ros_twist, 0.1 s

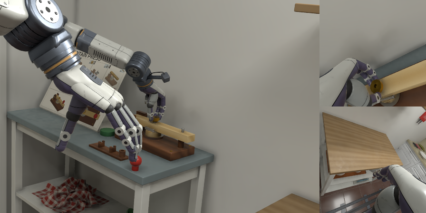R 488 -281 1162, 0 0 -100, 100 0 0, 96, tips 15 -12 123, 21 106 124, 4 106 125, -13 107 122, -28 104 102. L 596 577 985, 0 0 -100, -56 -83 0, 21, tips 15 -28 124, 25 -66 125, 6 -62 125, -10 -43 56, -22 -42 51. Base. Camera 562 -963 1409, 3 97 -24, 100 -1 8

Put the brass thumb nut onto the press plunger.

right_twist: {linear: {x: 0.000, y: 0.000, z: 0.000}, angular: {x: 0.00, y: 0.00, z: 0.00}}
right_gripper: {position: 0.096}
right_thumb: {thumb_x: 0.000, thumb_y: 0.000, thumb_z: 0.000}
right_index: {index_x: 0.000, index_y: 0.000, index_z: 0.000}
right_middle: {middle_x: 0.000, middle_y: 0.000, middle_z: 0.000}
right_ring: {ring_x: 0.000, ring_y: 0.000, ring_z: 0.000}
right_little: {little_x: 0.000, little_y: 0.000, little_z: 0.000}
left_twist: {linear: {x: 0.000, y: 0.000, z: 0.000}, angular: {x: 0.05, y: 0.04, z: -1.38}}
left_gripper: {position: 0.007}
left_thumb: {thumb_x: 0.000, thumb_y: 0.000, thumb_z: 0.000}
left_index: {index_x: 0.000, index_y: 0.000, index_z: 0.000}
left_middle: {middle_x: 0.000, middle_y: 0.000, middle_z: 0.000}
left_ring: {ring_x: 0.000, ring_y: 0.000, ring_z: 0.000}
left_little: {little_x: 0.000, little_y: 0.000, little_z: 0.000}
cmd_vel: {linear: {x: 0.000, y: 0.000}, angular: {z: 0.00}}
